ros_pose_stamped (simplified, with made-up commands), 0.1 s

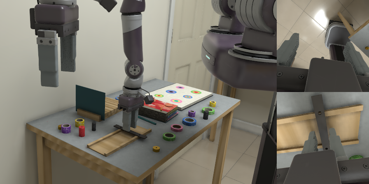R 368 -138 37, 1 0 -100, -53 -85 -1, 28. L 466 340 361, 0 0 -100, 0 -100 0, 94. Base. Camera 284 873 515, 6 -95 -32, -99 -8 6
right_pose: {position: {x: 0.3685, y: -0.1383, z: 0.0371}, orientation: {x: -0.962, y: 0.274, z: -0.004, w: 0.003}}
right_gripper: {position: 0.0276}
left_pose: {position: {x: 0.4658, y: 0.3396, z: 0.3607}, orientation: {x: 1.000, y: 0.000, z: -0.001, w: 0.001}}
left_gripper: {position: 0.0940}
base: {forward: 0.0000, left: 0.0000, turn_left: 0.000}

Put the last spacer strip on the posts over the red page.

right_pose: {position: {x: 0.3673, y: -0.1384, z: 0.0371}, orientation: {x: -0.961, y: 0.277, z: 0.001, w: 0.003}}
